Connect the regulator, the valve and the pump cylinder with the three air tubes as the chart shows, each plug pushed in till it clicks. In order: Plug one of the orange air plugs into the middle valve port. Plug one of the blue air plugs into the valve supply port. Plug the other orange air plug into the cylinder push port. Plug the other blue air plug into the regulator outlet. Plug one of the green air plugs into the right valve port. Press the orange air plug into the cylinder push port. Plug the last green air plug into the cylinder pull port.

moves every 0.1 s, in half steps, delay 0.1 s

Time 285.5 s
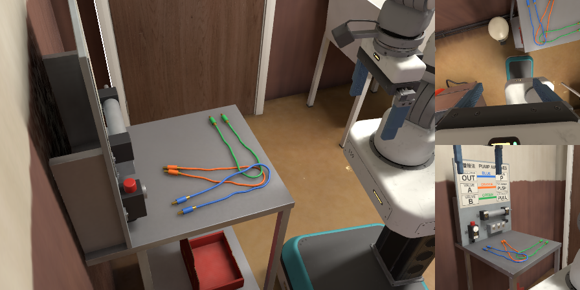C543 R568612389500600499480501598110e632546455

hold
R500502500
R500512500e500512500
R500524500e500526500
R500536500e500538500
R500544500e500542500
R500554500e500544500
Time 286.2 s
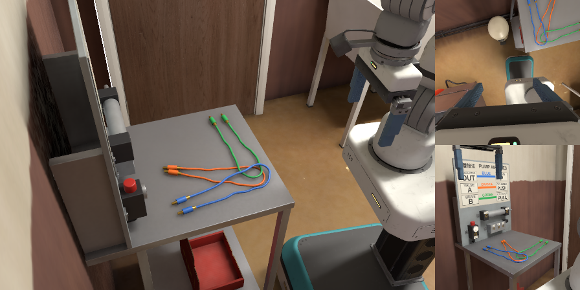C543 R568617389500600499480501598110e632551455

R500550500e500544500
R500546500e500544500
R500544500e500544500
R500544500e500544500
R500542500e500544500
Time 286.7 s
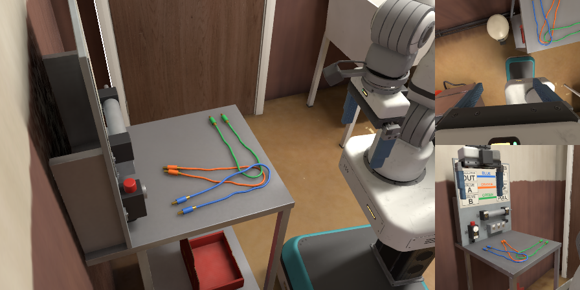C543 R568630389500600499480501598110e632562455

R500542500e500544500
R500542500e500544500
R500542500e500544500
R500542500e500544500
R500544500e500544500
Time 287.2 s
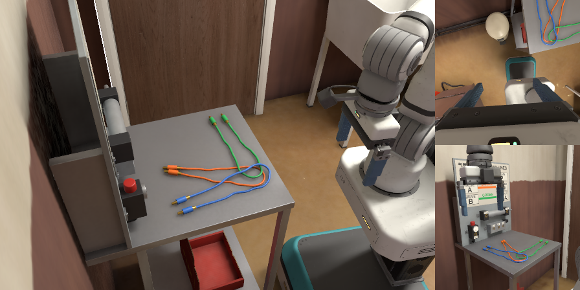C543 R568641389500600499480501598110e632574455

R500544500e500544500
R500542500e500544500
R500540500e500544500
R500532500e501544502
R500522500e501532502
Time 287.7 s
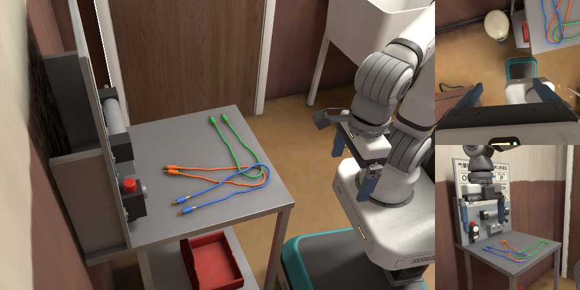C543 R568653389500600499480501598110e632586455

hold
hold
hold
hold
hold
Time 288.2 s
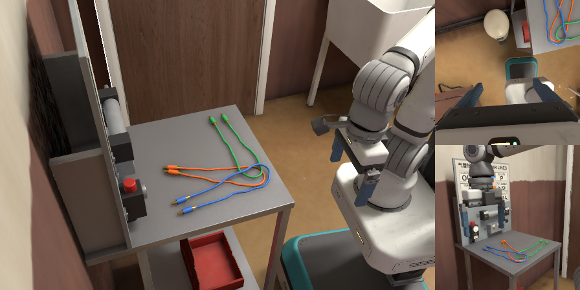C543 R568655389500600499480501598110e632590455

R481508513501502502460
R459516528499504504460
R432524544498508507460
R416530553499510509460
R406536561499512511460
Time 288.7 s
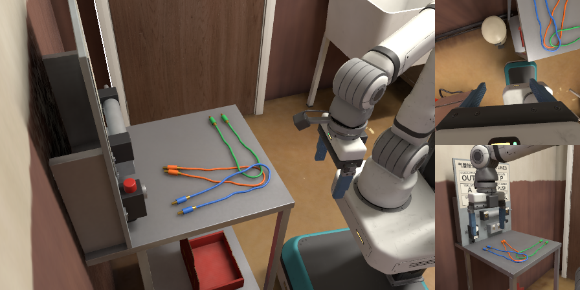C543 R558659395497600498484501599092e632589453

R403536562501514515460
R403536564499516517460
R403536562499516517461
R401536564502516518500
R401534563502518518500
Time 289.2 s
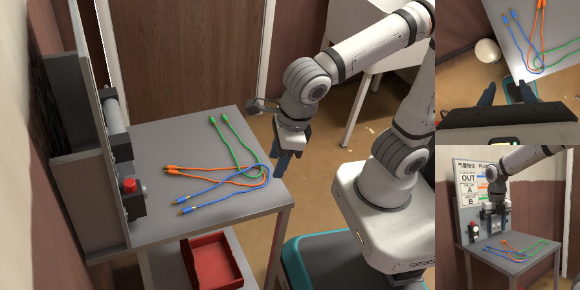C543 R532668411484599498497501600047e625589447

R401536563502518518500
R401538564502516518500
R403540562503514516500
R406544559503512514500
R410554553501510510500
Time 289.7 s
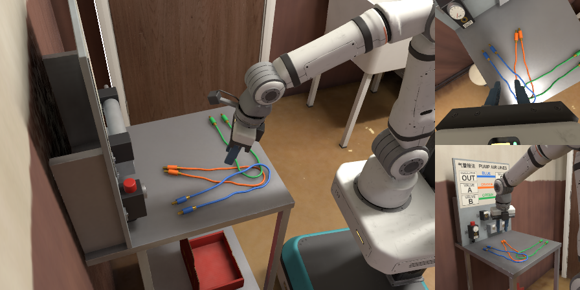C543 R507678428470595503512500599030e610590443

R418560546503508508500
R439558533
R461550517
R483528506
R496510501
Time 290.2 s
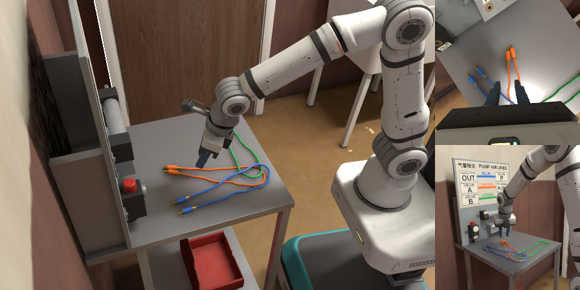C543 R490693436467594506516500599030e591594442

hold
hold
hold
R491518503500498500488
R481540506500494500500
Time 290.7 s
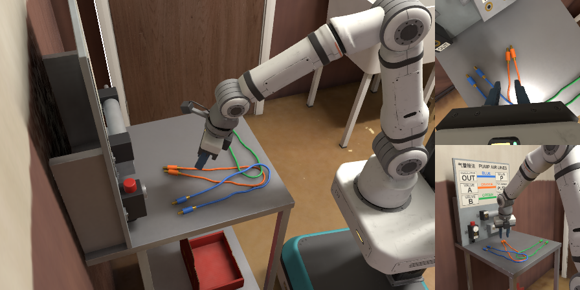C543 R490693436466594506516500599030e591594443

R472560509500494500500
R472566509500494500500
R478556505
R486540503
R494518500
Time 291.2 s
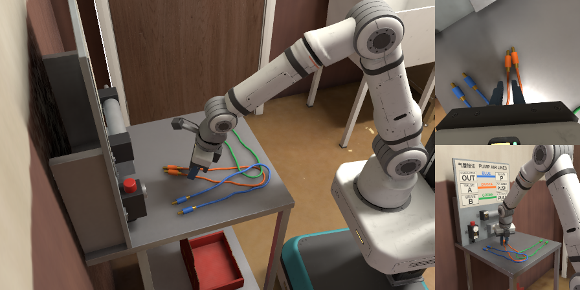C543 R484707438467594504512500599018e579599442

R498506501
hold
R500498500498500501482
hold
hold
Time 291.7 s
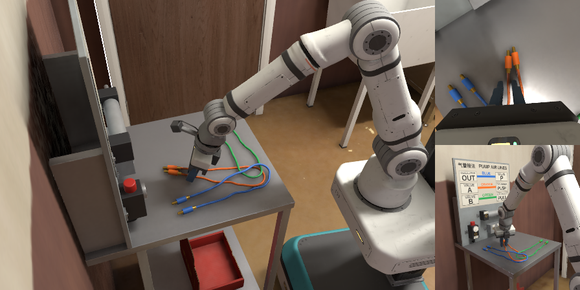C543 R483709438466594504512500599014e577600442

hold
hold
hold
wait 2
R505498496500490500500
R508498491500478500500
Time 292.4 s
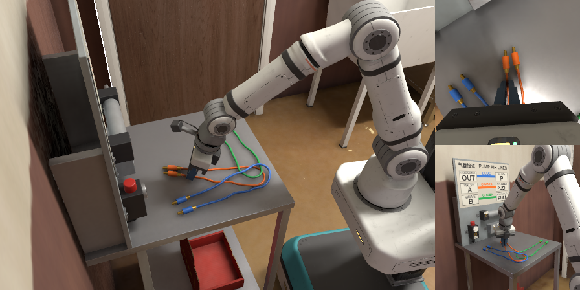C543 R483709438466594504512500599005e578600443

R510496486500470500500
R510498486500466500500
R510498486500462500500
R508500487500462500500
R508500487500462500500
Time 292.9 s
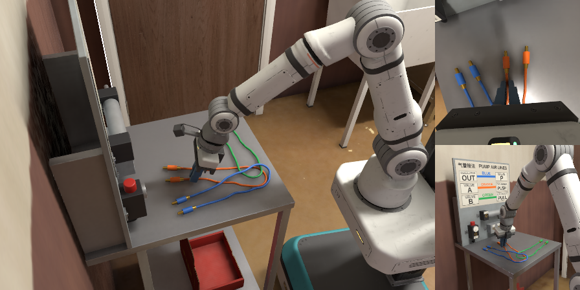C543 R486708435466594495485500599005e580599443

R510500486500464500500
R511500488500468500500
R511500488499474498500
R506500492497484499500
hold
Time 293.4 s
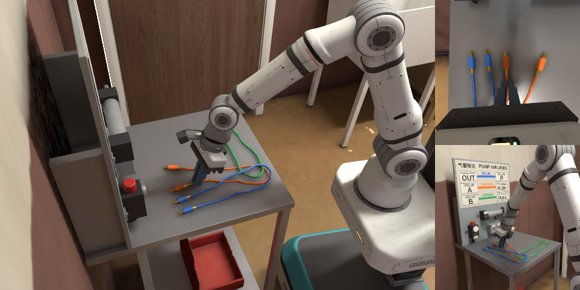C543 R488708432470594485455500589005e580599444

hold
hold
R500500500502500499521
hold
hold
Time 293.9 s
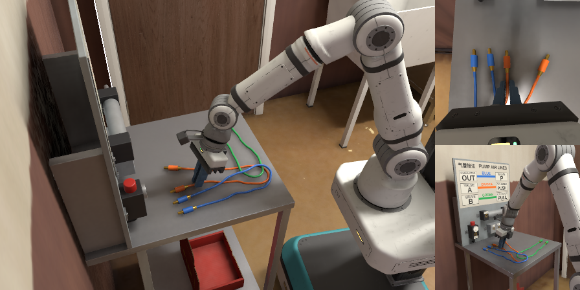C543 R488708431470594484454500589013e580599444

hold
hold
hold
R503488503499500503504
R507468508499502503500
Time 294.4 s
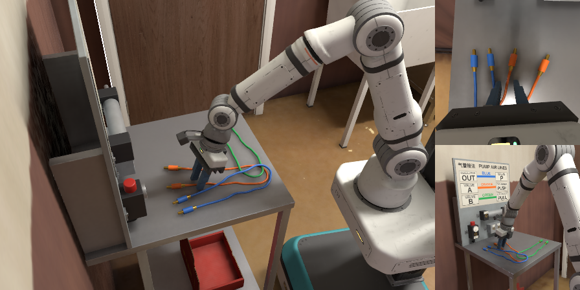C543 R488708431470594484454500589026e580599444

R508454516499512503500
R499452522498524507500
R490458527497534509500
R482466529496538512500
R477474531496538514500
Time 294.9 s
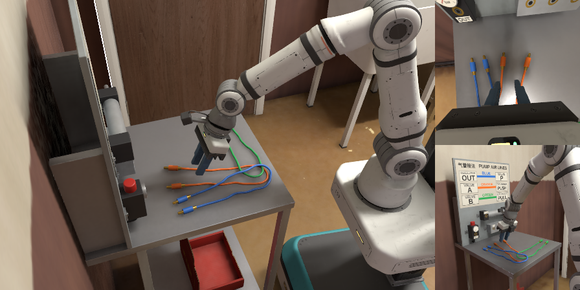C543 R488697437462592489471500596030e588595445

R473478532498536513500
R473480532499532511500
R474484530501524508500
R482490521500516506500
hold
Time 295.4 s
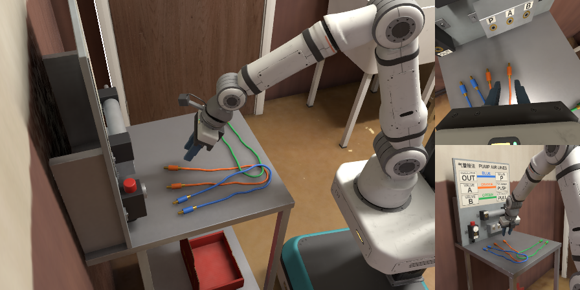C543 R481692445451587499499500600030e589595446

R499500503
hold
R500500500
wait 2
R492520501500502500497
R479540501
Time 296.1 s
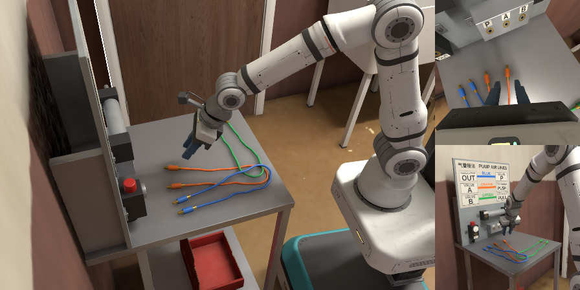C543 R480692445451587500501500600030e589595446

R468562498
R464566499
R470556499
R479538501
R490518501
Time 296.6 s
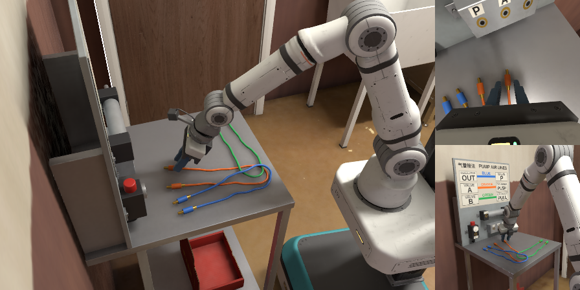C543 R473706445451587501502500600027e576601446

hold
R500500500
R502500499500500500473
hold
hold
hold
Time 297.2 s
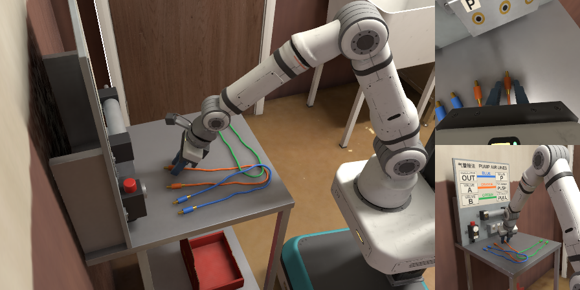C543 R472709445451587501501500600027e574602446

hold
hold
hold
hold
R498480501
R494462502500496500500
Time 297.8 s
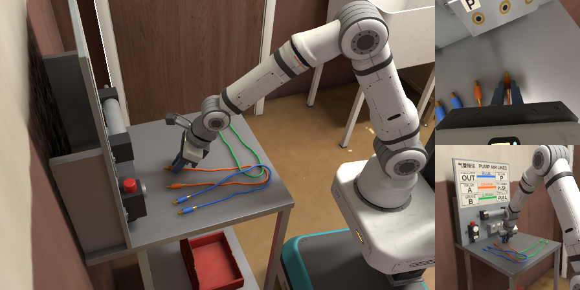C543 R472709445451587501501500600013e574602446

R484448509499484498500
R474448517499474498500
R463454523499470498500
R458464525499468498500
R451472523499470498500
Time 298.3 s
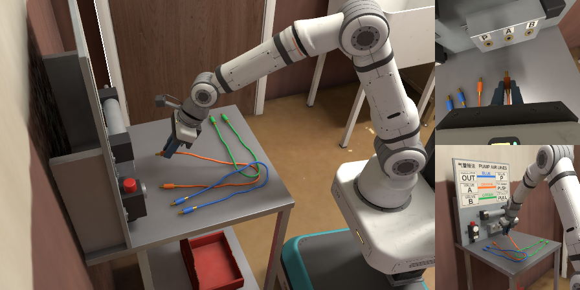C543 R465696449453588492483500599013e575601449

R447476520500474500500
R452484508502482499500
R462492500
R478498497501498502500
hold
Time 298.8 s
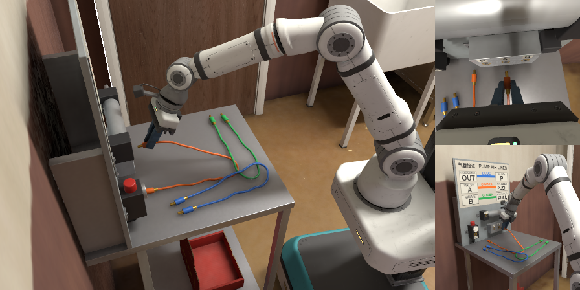C543 R454692452456588484467500594013e566607452

hold
hold
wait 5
R492498496
R483498493
R480500492
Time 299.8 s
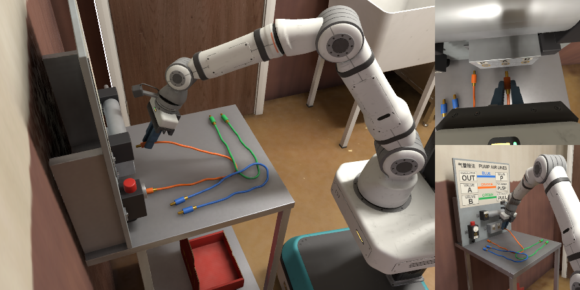C543 R453691451455588484467500594013e565608452

R483498493
R485498494
R485500494
R487500494
R485500494
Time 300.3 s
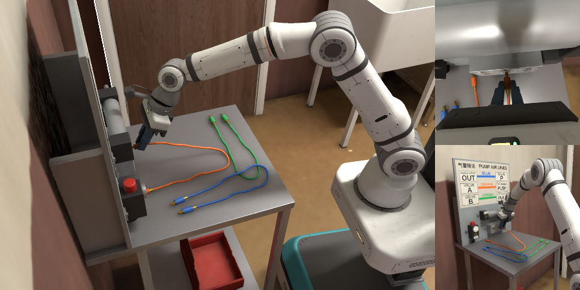C543 R448691450455588484467500594013e561610452

R483500493
R483500493
R479500492
R476500491
R481500494
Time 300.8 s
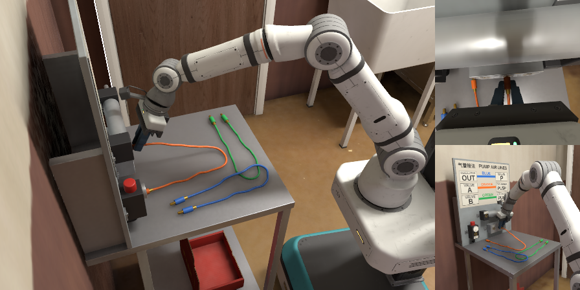C543 R446691449456588484467500594013e559612451

hold
hold
hold
R491500497
R497500499
R500500500
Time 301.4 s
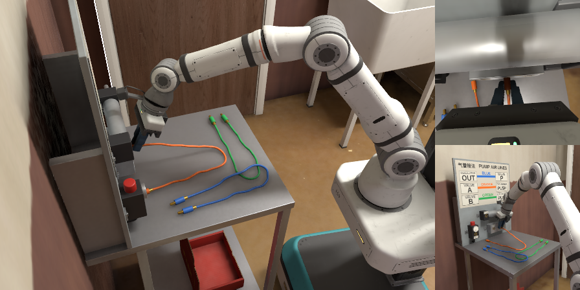C543 R446691449457589484466500594013e558613451

R503500501
hold
hold
R503500501499500498517
R503496501
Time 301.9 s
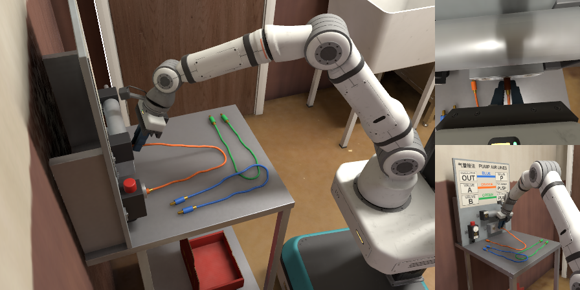C543 R446691449455588484467500594013e559612451

R511482503
R525466500
R548460486501496502500
R568468469501492502500
R579488453500488500500
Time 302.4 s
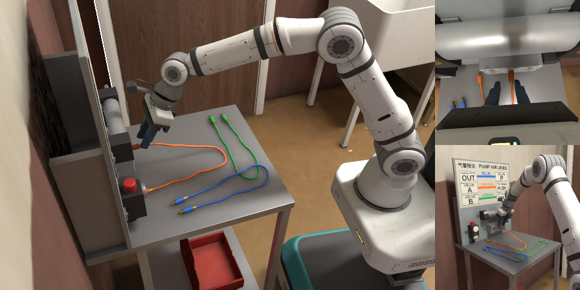C543 R453685447455588483465500594030e565608451

R581510439500486500500
R579522434498486501500
R580522431498486501500
R579522434500488500500
R574520437500490500500
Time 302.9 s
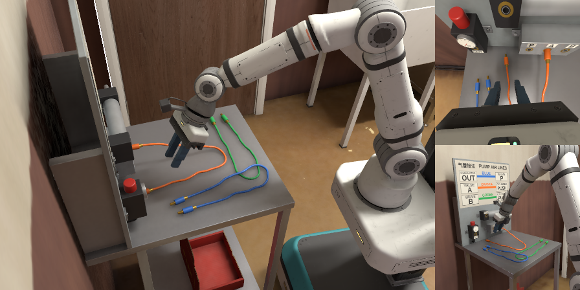C543 R476689429456587477453500588030e584597445

R559516451500492500500
R542512467497494499500
R522508482
R506502494
R502500499500500500500
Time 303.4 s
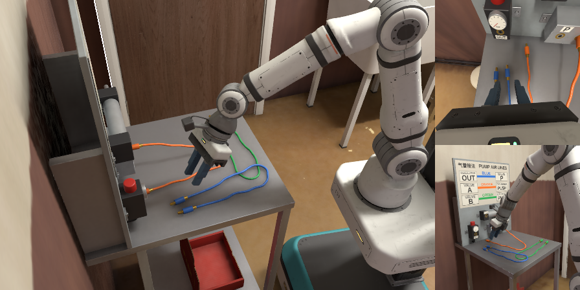C543 R486692421457587475450500586030e590595443

hold
R500498500
hold
hold
hold
R491520497500500500496
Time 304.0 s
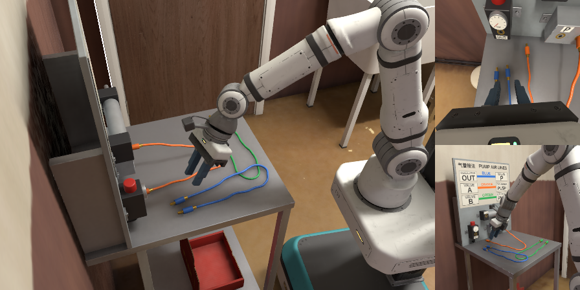C543 R486692421457587475450500586030e590595443

R480542490
R472562484
R468566481499500503500
R473556484
R482538489
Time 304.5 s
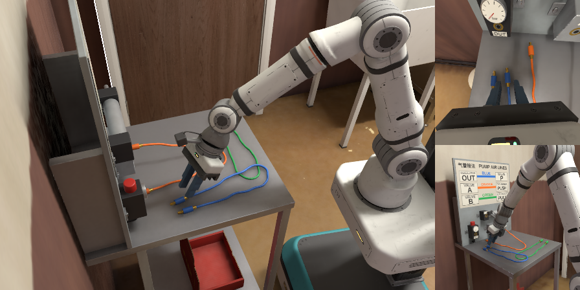C543 R481703418457587475450500586026e580599442

R492516494
R497506499
R500500500
R501498502500500500474
R500498500
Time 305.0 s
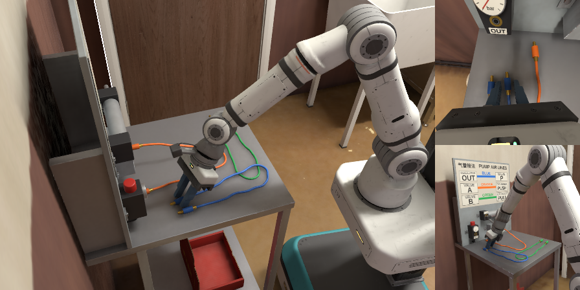C543 R478709417457586475450500586026e575601441

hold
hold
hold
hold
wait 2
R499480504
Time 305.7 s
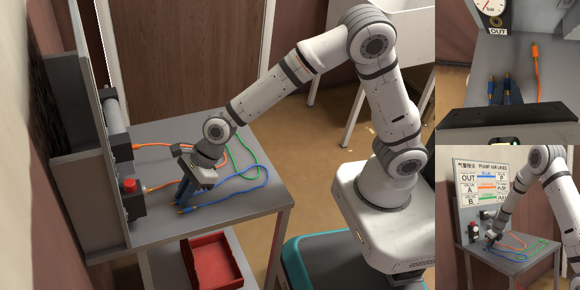C543 R478708417457586475450500586014e575601441

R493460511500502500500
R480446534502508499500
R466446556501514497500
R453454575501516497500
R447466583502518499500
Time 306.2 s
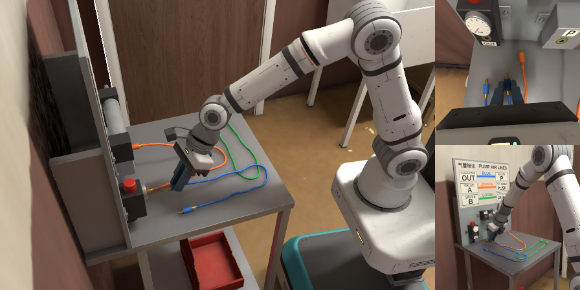C543 R474699423456587477454500589015e578600443

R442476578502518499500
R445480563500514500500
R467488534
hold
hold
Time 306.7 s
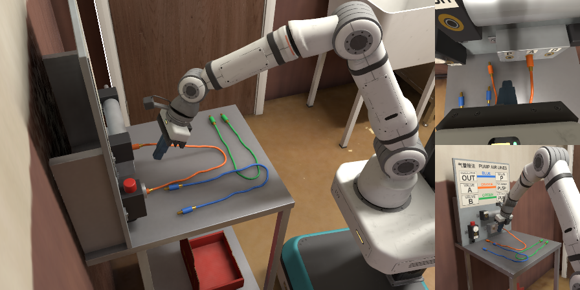C543 R461692440455587483466501594000e572603448

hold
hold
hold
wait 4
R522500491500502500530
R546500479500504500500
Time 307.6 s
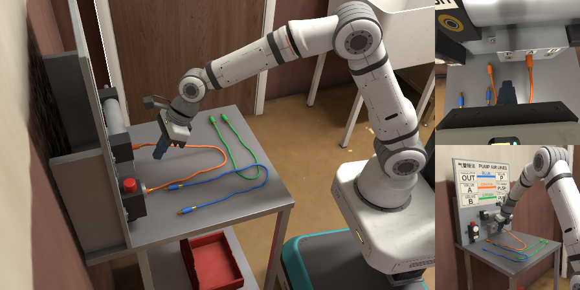C543 R461692440454587483465500594000e572603448

R571496466500506500500
R584498461500508500500
R579498465500506500500
R558500472500504500500
R531502485
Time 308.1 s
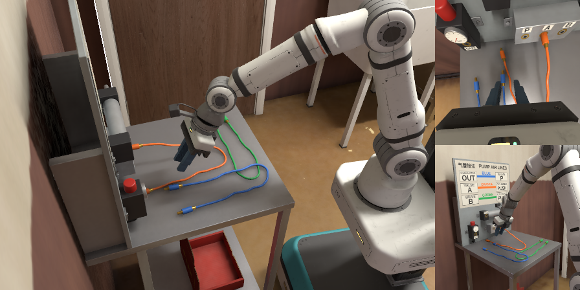C543 R479692432453587485471500596030e586596445

hold
hold
hold
hold
R491516497500500500492
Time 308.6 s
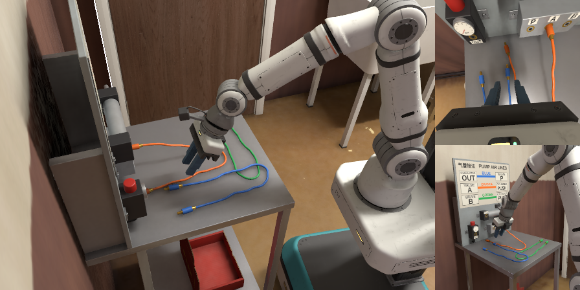C543 R482692431453587486471500596030e589595444

R480534492
R473552488499500503500
R471556489
R476548491
R481532494
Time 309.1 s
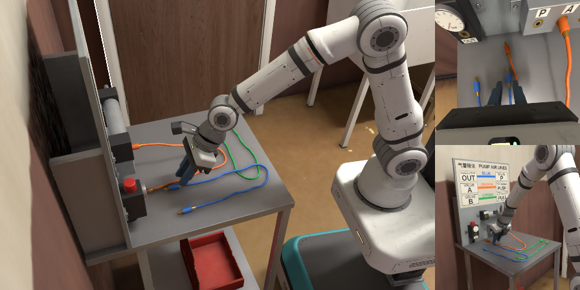C543 R476704428452587486471500596022e579599443

R491520497
R493514498
R493512498
R493510498
R496506499
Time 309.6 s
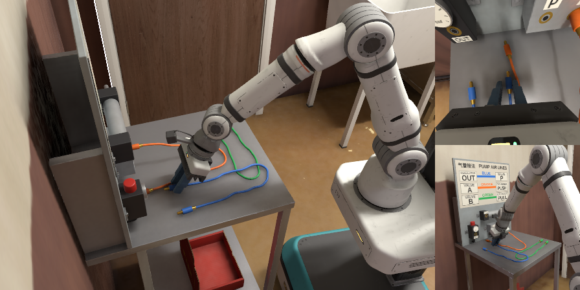C543 R474708427452587486471500596022e575601442

hold
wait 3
R501500502500500500495
R499500504500500500478
hold
hold
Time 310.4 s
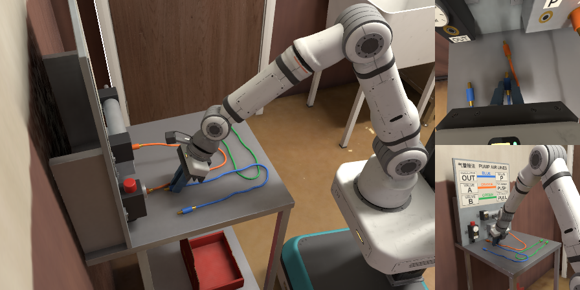C543 R473709428452586486471500596014e574602442

hold
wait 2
R499478503
R492456509
R478440528502496499500
R461440549501494497500
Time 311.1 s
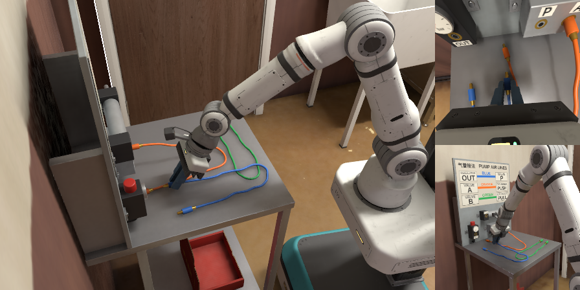C543 R473704429452586486471500596014e576601443

R448448559501494496500
R442462555501496497500
R444478533
R456490513500498500500
R475494500
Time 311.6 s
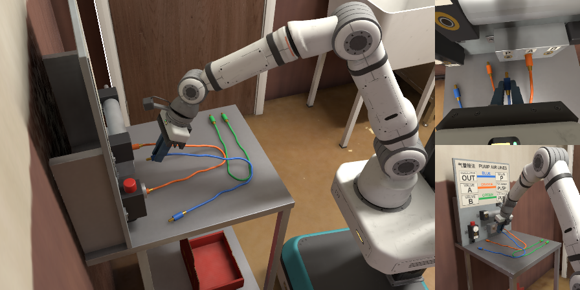C543 R460692441455588484467500594014e571604448

hold
hold
hold
hold
R492500496
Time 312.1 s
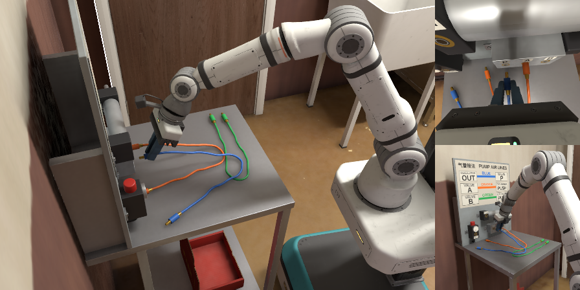C543 R457692441455588484467500594014e568605448

R485498492
R480500492
R483498493
R485498494
R488498496
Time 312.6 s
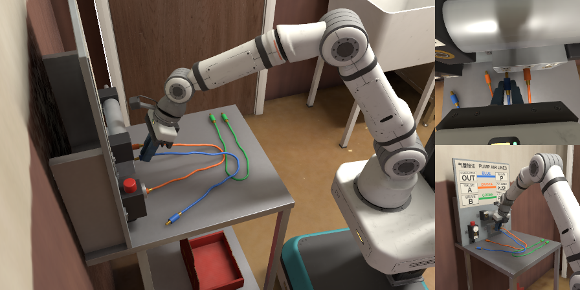C543 R453692439455588484466500594014e565607447

R488500496
R485502494
R483502493
R483502493
R478502491
